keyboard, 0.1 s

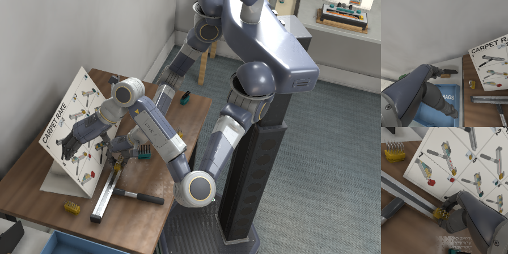R -159 1202 1025, 0 100 0, -98 0 18, 17, tips 15 31 124, 23 64 125, 6 63 125, -10 42 56, -22 41 52. L -206 878 796, 0 100 0, 97 0 24, 96, tips 15 12 123, 21 -106 124, 4 -106 125, -13 -107 122, -28 -104 102. Base. Camera 1238, 7 69 72, 100 -10 0

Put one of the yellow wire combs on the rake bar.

R> a1 s5 x15 thumb 1 0 0 ring -1 1 -1 little 0 1 -1
